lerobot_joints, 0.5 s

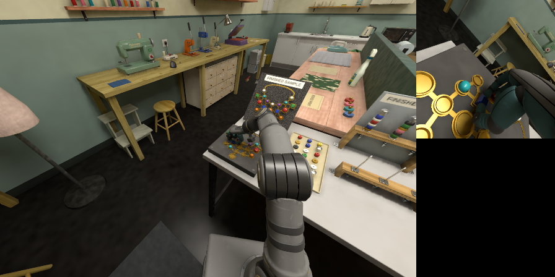R joints -26 27 -32 84 54 62 -84, 558 113 35, 1 0 -100, 50 87 1, 7, tips 15 25 91, 15 51 92, 6 38 53. Torso joints 406. Base. Head 8 42. Camera 38 170 527, 73 10 -68, 14 -99 0
{"j1.pos": -25.6, "j2.pos": 27.2, "j3.pos": -31.9, "j4.pos": 84.4, "j5.pos": 54.2, "j6.pos": 62.3, "j7.pos": -84.2, "grip.pos": 8, "thumb_x.pos": 15.3, "thumb_y.pos": 25.2, "thumb_z.pos": 90.5, "index_x.pos": 14.9, "index_y.pos": 51.1, "index_z.pos": 92.2, "middle_x.pos": 5.7, "middle_y.pos": 38.2, "middle_z.pos": 52.5, "t1.pos": 406.4, "forward.pos": 0.0, "left.pos": 0.0, "turn_left.pos": 0.0, "pan.pos": 8.0, "tilt.pos": 41.9}

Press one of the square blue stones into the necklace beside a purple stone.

{"j1.pos": -25.8, "j2.pos": 27.8, "j3.pos": -32.1, "j4.pos": 84.6, "j5.pos": 54.7, "j6.pos": 62.1, "j7.pos": -84.8, "grip.pos": 0, "thumb_x.pos": 15.9, "thumb_y.pos": 36.8, "thumb_z.pos": 84.8, "index_x.pos": 16.9, "index_y.pos": 39.5, "index_z.pos": 85.6, "middle_x.pos": 5.8, "middle_y.pos": 38.2, "middle_z.pos": 52.5, "t1.pos": 406.0, "forward.pos": 0.0, "left.pos": -0.1, "turn_left.pos": 0.0, "pan.pos": 8.0, "tilt.pos": 41.9}
